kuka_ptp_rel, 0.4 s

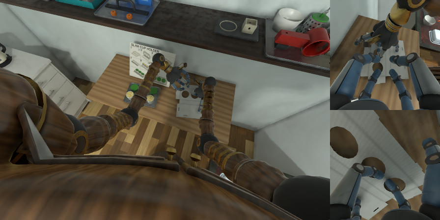R joints -28 20 27 74 -8 -77 84, 746 -137 898, 25 3 -97, 14 -99 0, 13, tips 0 -18 163, 130 0 169, 0 15 163, -135 0 165. L joints 13 24 -22 80 54 -92 71, 705 10 1059, 0 -71 -70, -56 -58 59, 43, tips 0 32 179, 32 0 179, 0 -31 178, -32 0 179. Torso joints 629. Camera 98 16 1851, 41 10 -90, 24 -97 0

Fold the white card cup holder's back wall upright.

R: PTP_REL {A1 -4.93, A2 -14.69, A3 -1.02, A4 16.29, A5 5.71, A6 13.92, A7 4.59}
R: GRIP(0.0)
R: SET_index({index_x -9.4, index_y 0.0, index_z 4.9})
R: SET_ring({ring_x 4.5, ring_y 0.2, ring_z 2.7})
L: PTP_REL {A1 -0.01, A2 0.15, A3 0.03, A4 -0.39, A5 0.06, A6 0.08, A7 -0.17}
L: GRIP(43.4)
